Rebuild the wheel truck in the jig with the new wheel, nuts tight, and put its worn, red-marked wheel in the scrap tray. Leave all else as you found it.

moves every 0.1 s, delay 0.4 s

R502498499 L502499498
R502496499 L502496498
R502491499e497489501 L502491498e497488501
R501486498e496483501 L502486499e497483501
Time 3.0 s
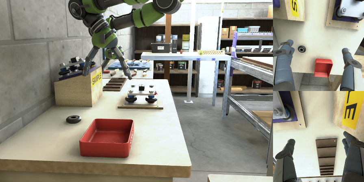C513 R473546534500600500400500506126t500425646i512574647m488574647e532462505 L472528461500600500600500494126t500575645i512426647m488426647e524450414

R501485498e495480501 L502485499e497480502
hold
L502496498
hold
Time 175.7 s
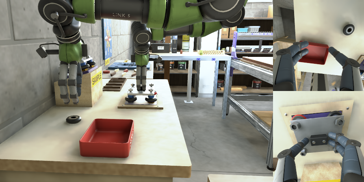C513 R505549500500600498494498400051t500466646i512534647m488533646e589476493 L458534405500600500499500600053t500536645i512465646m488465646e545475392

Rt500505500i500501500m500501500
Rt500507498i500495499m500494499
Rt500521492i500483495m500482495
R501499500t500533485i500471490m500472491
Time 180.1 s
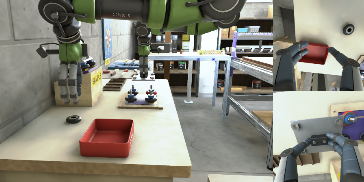C513 R509543543500600496494496400037t500474644i512529646m488529646e591477505 L458534405500600500499500600053t500536645i512465646m488465646e545475392

R501525502
R501518500
R501511500500500501500
R501508500
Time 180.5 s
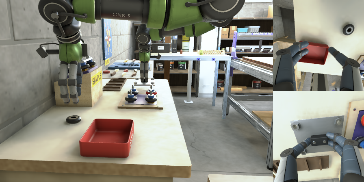C513 R510553553501600496494496400037t500474644i512529646m488529646e588475510 L458534405500600500499500600053t500536645i512465646m488465646e545475392

hold
hold
hold
R502501499t500525490i500475492m500476492 L507500511t500496500i500504500m500504500
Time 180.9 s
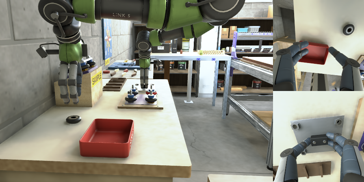C513 R510560553500600497494497400037t500474644i512529646m488529646e586474511 L458534405500600500499500600053t500536645i512465646m488465646e545475392

Rt500509497i500491498m500491498 L514501524500499500500t500493500i500507500m500507500
Rt500499500i500501500m500501500 L524503542t500490498i500507499m500507499
Rt500498500i500502500m500502500 L530503554499498500500t500498500i500502500m500502500
Rt500498500i500504500m500504500 L535504563t500496500i500505500m500505500
R502498500t500497500i500504500m500504500 L537505568499498500500
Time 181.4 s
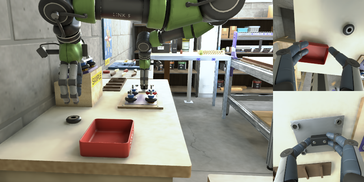C513 R510561553500600496494496400037t500474644i512529646m488529646e586474511 L459534405500600500499500600052t500535645i512466646m488466646e545475393

R502487500t500486501i500512500m500512500 L538505569500498500500t500498500i500502500m500502500
R502475500499502499500t500473500i500519500m500519500 L538505570500498500500t500485495i500511497m500511497
R503468499497514495500t500471501i500525500m500525500 L538505569500498500500t500499500i500501500m500501500
R505468499495529491500t500473500i500526500m500526500 L539505569500498500500t500491498i500507499m500507499
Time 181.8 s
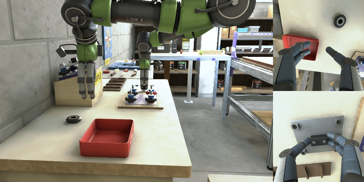C513 R510561553500600497494497400042t500472644i512531646m488531646e586474511 L467535421500600499498501600040t500529645i512471646m488471646e554478397

R507473499491543491500t500478501i500526500m500525500 L539505569t500506503i500496502m500496502
R510478499489550494500 L538506570500498500500t500505502i500497501m500497501
R513481499485553498500t500491499 L537506570
R515482499483553502500t500496500 L538505570500498500500
